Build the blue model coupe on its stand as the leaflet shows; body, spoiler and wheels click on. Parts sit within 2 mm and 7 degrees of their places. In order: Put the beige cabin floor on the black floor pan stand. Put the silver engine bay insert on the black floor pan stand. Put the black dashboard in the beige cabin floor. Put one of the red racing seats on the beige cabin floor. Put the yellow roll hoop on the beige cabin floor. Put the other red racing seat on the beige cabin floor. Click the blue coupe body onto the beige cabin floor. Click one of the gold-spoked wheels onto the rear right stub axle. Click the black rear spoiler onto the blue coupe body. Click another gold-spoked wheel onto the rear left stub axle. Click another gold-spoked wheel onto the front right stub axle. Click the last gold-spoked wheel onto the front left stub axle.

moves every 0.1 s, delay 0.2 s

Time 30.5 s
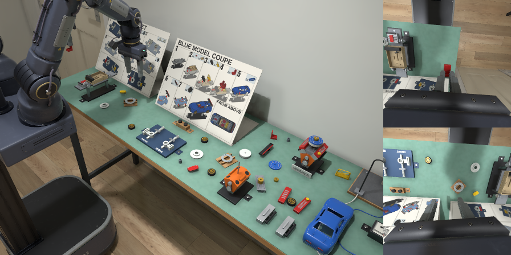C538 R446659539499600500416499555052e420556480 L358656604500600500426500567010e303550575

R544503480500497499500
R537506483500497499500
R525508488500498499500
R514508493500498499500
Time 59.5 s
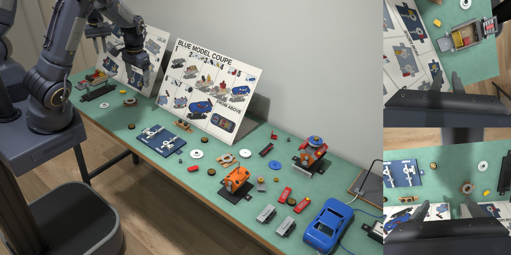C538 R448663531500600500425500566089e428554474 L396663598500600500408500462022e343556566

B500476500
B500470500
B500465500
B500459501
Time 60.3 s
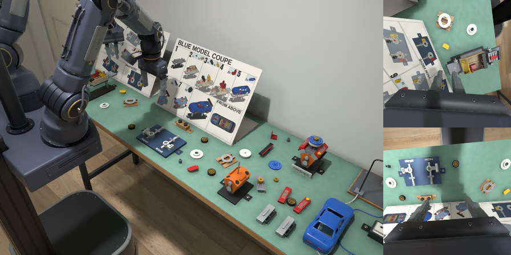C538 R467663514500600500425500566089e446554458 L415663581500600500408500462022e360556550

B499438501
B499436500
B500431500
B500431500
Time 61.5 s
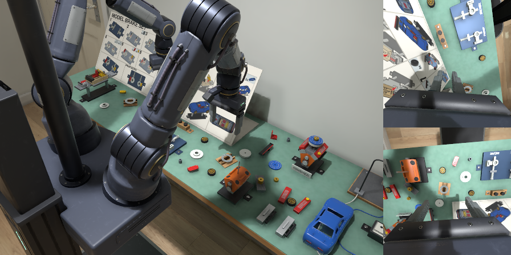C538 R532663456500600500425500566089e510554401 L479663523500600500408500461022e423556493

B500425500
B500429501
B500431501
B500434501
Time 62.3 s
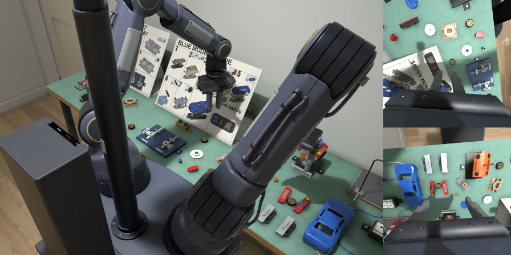C538 R576663417500600500425500566089e555554362 L523663484500600500408500461022e468556453

B500453501
B500456500
B500462500
B499468500
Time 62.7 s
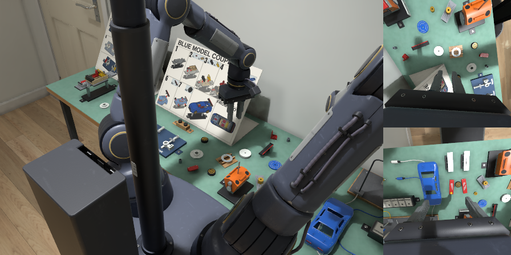C538 R592663403500600500424500565089e572554347 L539663469500600500408500461022e485556438

B499473500
B500479500
B500484500
B500489500
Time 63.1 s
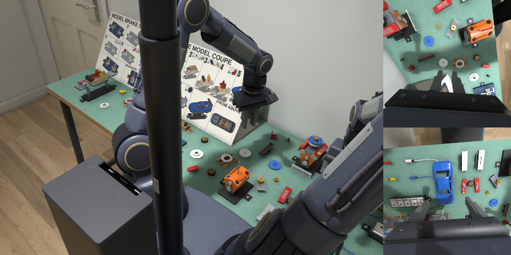C538 R602663394500600500424500565089e582554337 L549663460500600500408500461022e495556428

hold
hold
hold
hold
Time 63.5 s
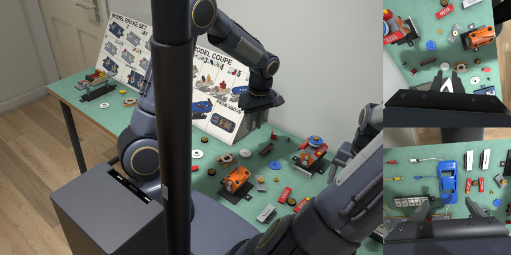C538 R605663391500600500424500565089e586554334 L552663458500600500408500461022e499556425

hold
R497512499 L505493506500495500500
R495526499500501500500 L512486515500489500500
R494537499 L518480522500484500500
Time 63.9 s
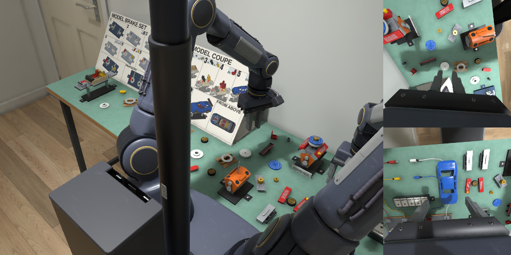C538 R604663392500600500424500565089e586554334 L552662458500600500408500460022e499556425

R495539499500501500500 L521477525500482500500
R497533498 L522475526500481500500
R498525498 L522474527501480500500
R499512499 L522475526501480500500
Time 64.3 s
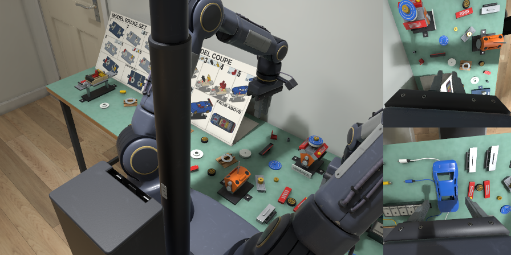C538 R602679391500600499425500566089e590558342 L560654468500600499420500440022e503558426

R499503500 L522475526500480500500
L522475527500480500500
L521476527501480500500
L523480527501480499500
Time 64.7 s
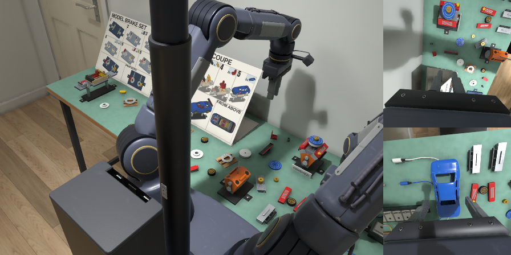C538 R602684391500600500425500566089e592561347 L570643479500600499441499419022e512564428

L521489526500482499500
L514515518500488500500
L506542508500494500500
L501556501
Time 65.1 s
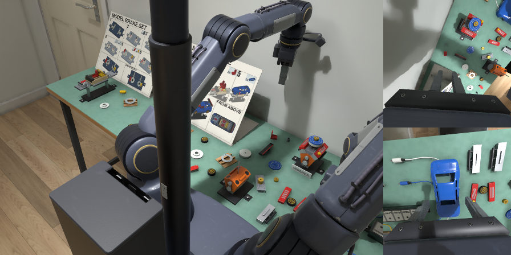C538 R602683391500600500425500566089e592561347 L579637490500600500465500406022e521576435

L499557500
L499556500
L499556500
L499555499
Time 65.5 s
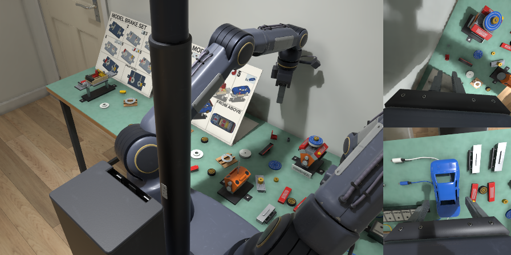C538 R602683391500600500425500566089e592561347 L580660491500600500468499405022e525582437

L499550499
L499539499
L499527499
L499514499
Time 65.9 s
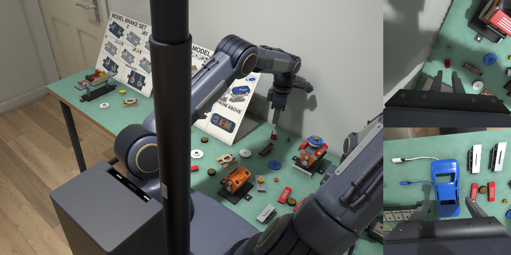C538 R602683391500600500425500566089e592561347 L580682491500600499468499405022e529590440

hold
L499499500
hold
hold
R499509499 L499506500500499500500
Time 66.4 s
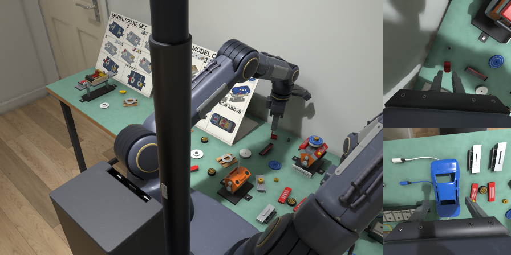C538 R602683391500600500425500566089e592561347 L580688491500600500468500405022e530594441

R499518499 L500513499500498500500
R499525500 L500515499
R499527500 L500511499501499500500
R499523499 L499505499
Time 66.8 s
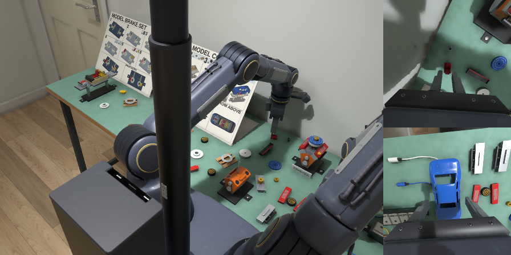C538 R602688391500600500425500566089e594563350 L580691491500600500469500405022e531596442

R499516500
R499508500 L499499499
hold
hold
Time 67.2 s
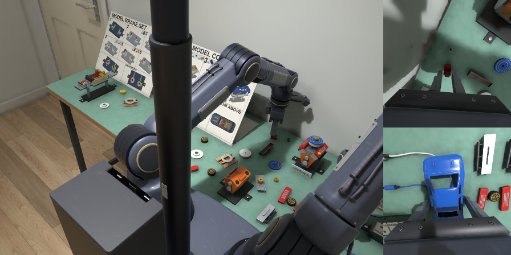C538 R602697391500600500425500567089e596568357 L580694491500600501470500405022e532597442

R500499499501500500477 L499499499500500500477
hold
hold
R499499500
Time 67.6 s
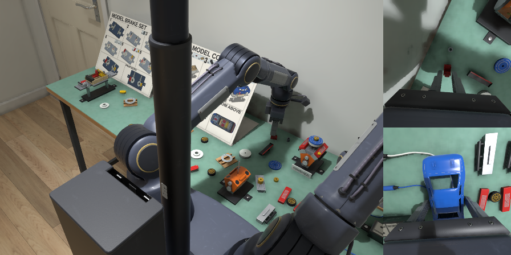C538 R602698391500600500425500567089e597568357 L580694491500600500470500405022e532597442

hold
L499500500
hold
hold
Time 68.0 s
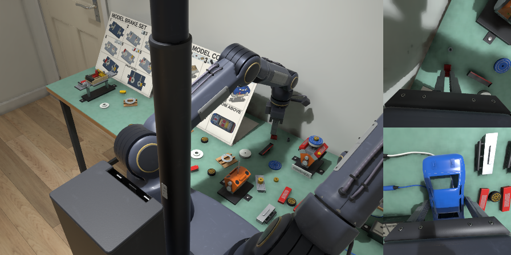C538 R602698391500600500425499567089e597568357 L580694491500600501470500405011e532597442

hold
hold
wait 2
R499485500 L499486499
R498471500500499499500 L499471499
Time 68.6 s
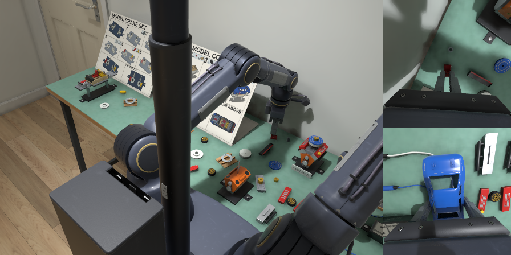C538 R602698391500600501425499566078e597568357 L580694491500600501470500405010e532597442

R495468500500493499500 L499455499
R492474501499487500500 L498450499
R491480503499483500500 L500446500
R490484504500481500500 L499447500
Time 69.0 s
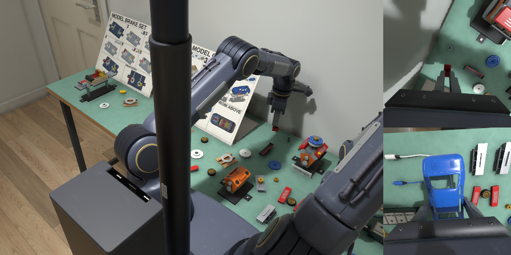C538 R601687392501600501421500561078e594563351 L580680491500600501470501405010e530591440

R489486503500480500500 L499445499
R489487503500481500500 L499445499
R489487503500481500500 L499445499
R490487503500481500500 L497450498499501500500
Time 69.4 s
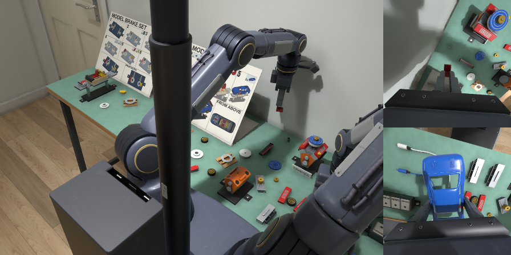C538 R597681393500600500407500537078e592560346 L580658491500600501470501405010e526583437

R490487503500481500500 L491467488500507500500
R489487503500481500500 L484487477500513500500
R489486503500481500500 L479500470500517500500
R489487503500482500500 L478506470500518500500
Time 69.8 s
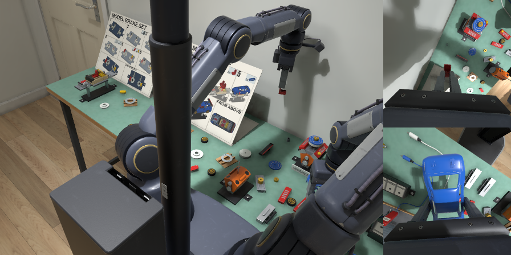C538 R593676395500600500400500510078e591558343 L578641488500600500463500407010e522577435

R490487504500481500500 L478509470500519500500
R490487504500481500500 L478510470500519500500
R489487503500482500500 L478509470500518500500
R489486503500481500500 L478509469500519501500
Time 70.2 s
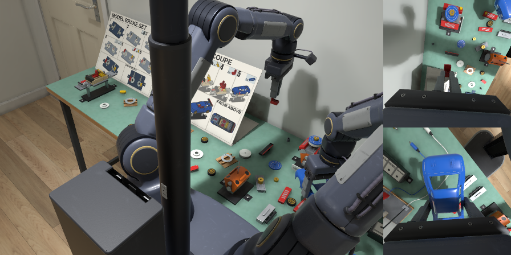C538 R589670396500600500402500482078e589557340 L569644476500600501440501420010e512564427

R489486503500481500500 L478509469499519501500
R490487504500481500500 L478509469499519500500
R490488504500482500500 L478509469500518500500
R491488502500483500500 L478509470500518500500
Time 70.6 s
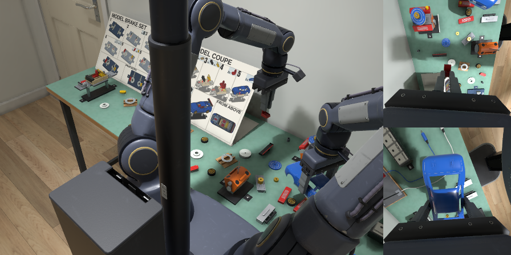C538 R585665398500600500410500456078e588556337 L560648463500600500420500439010e503556422

R492491501500487500500 L479509470500518500500
R494494501500491500500 L479509470500518500500
R497496501500495500500 L479509470500518500500
L481508473500517501500
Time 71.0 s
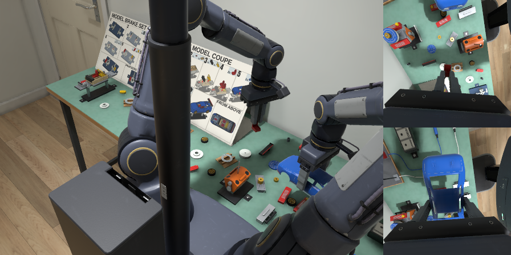C538 R581661399500600500422500437078e588555336 L551652450500600501407501463010e494552419

L484506479500513501500
L488504485500509500500
L494502492
L498500497499501500500
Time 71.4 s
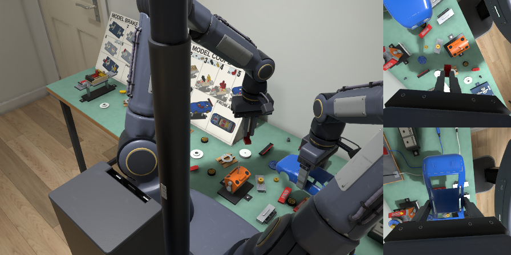C538 R581660399500600500424500435078e588555336 L544656440500600501401500484010e487549417

hold
hold
hold
B500503500
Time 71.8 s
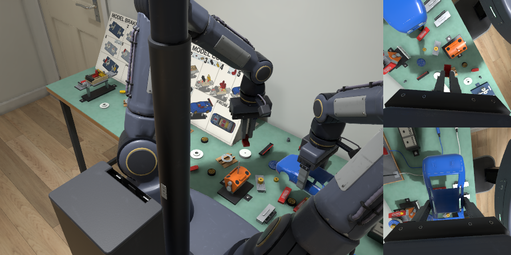C538 R581660399500600500424500435078e588555336 L543656439500600500401500486010e485549417

B500507500
B500513500
B500519500
B500525501
